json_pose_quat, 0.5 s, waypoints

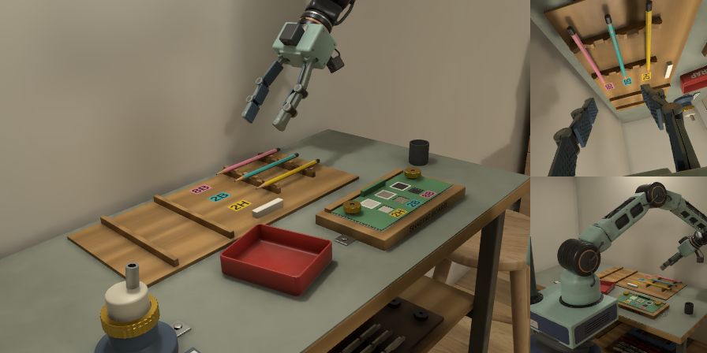R 628 -1 115, 1 71 -71, -100 1 0, 70. Base. Camera -62 663 396, 67 -63 -39, -70 -71 -6
{"arm": {"position": [0.628, -0.001, 0.115], "rotation": [0.271, -0.649, 0.658, 0.269], "gripper": 0.070}, "base": [0.000, 0.000, 0.000]}

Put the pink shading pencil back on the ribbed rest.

{"arm": {"position": [0.617, -0.007, 0.132], "rotation": [0.268, -0.650, 0.657, 0.272]}}
